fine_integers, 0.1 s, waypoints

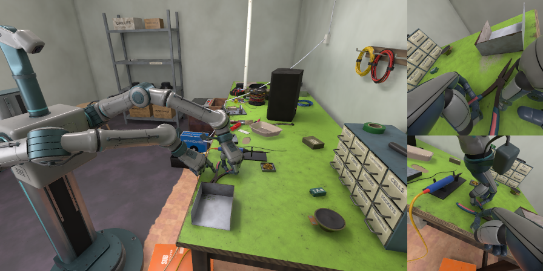R 599 234 5, -8 26 -96, 98 17 -3, 0, tips 33 78 94, 29 110 116, 6 29 74, -8 26 69, -19 29 64. L 713 280 -2, -10 1 -100, -89 45 9, 0, tips 18 -38 104, 19 -57 103, 7 -32 70, -8 -29 64, -17 -31 57. Camera 939 -384 521, -41 80 -44, 90 44 -3
59887,23358,461,-18757,-22200,-2182,0,3265,7818,9441,2881,11028,11562,569,2861,7447,-790,2588,6878,-1902,2874,6434,71274,28038,-208,15987,-26109,-872,0,1771,-3770,10431,1908,-5735,10317,665,-3245,6952,-766,-2898,6427,-1688,-3101,5656

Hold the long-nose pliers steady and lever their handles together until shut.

60780,23577,403,-18714,-22265,-2061,0,3276,7790,9431,2935,11119,11521,566,2858,7432,-821,2655,6908,-1802,2886,6416,71291,28045,-357,15961,-26140,-910,0,2082,-6062,8333,2415,-3721,8796,662,-3261,6946,-802,-2836,6350,-1563,-3111,5763
